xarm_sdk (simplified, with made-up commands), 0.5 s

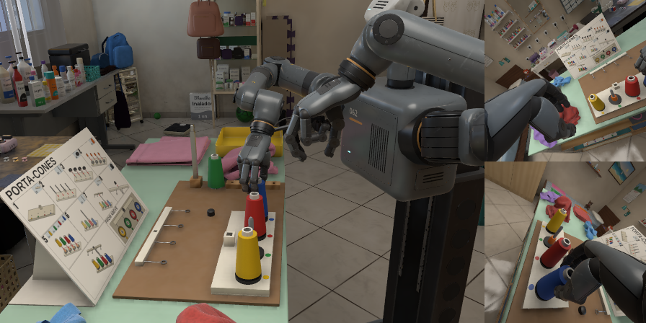R 385 -105 128, 1 2 -100, 75 66 2, 35, tips 17 20 124, 26 72 125, 6 71 125, -14 43 56. L 391 218 341, 0 0 -100, -97 24 0, 34, tips 17 -21 124, 26 -72 124, 6 -73 125, -13 -40 66. Camera 749 888 623, -29 -88 -37, -95 32 -3
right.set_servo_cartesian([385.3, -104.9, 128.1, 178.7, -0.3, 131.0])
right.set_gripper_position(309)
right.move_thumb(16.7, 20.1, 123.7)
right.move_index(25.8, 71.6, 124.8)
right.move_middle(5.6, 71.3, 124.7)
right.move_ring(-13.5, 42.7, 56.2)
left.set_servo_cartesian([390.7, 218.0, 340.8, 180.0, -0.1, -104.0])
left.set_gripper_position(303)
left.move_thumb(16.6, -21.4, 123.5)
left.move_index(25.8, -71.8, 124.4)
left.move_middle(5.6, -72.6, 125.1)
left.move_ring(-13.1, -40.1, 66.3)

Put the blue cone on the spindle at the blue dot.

right.set_servo_cartesian([384.6, -104.8, 125.4, 178.7, -0.2, 131.0])
right.set_gripper_position(330)
right.move_thumb(16.5, 18.6, 123.6)
right.move_index(25.8, 72.9, 125.0)
right.move_middle(5.6, 72.7, 124.7)
right.move_ring(-13.4, 42.4, 56.4)
left.set_servo_cartesian([390.4, 218.1, 340.8, 180.0, -0.1, -104.0])
left.move_thumb(16.7, -21.3, 123.5)
left.move_index(26.2, -71.8, 124.4)
left.move_middle(5.6, -72.7, 125.1)
left.move_ring(-13.3, -40.5, 66.0)
